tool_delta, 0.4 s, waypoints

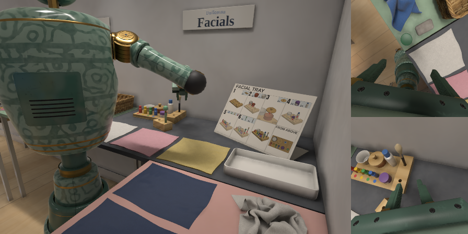R 41 279 1221, 2 79 62, 100 -1 -2, 36. L -567 220 1085, 0 100 0, 96 0 27, 110. Base. Camera 448, 0 31 95, 100 -1 0

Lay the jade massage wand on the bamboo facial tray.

R406485464522499472500 L500500500500500500500 B500500500
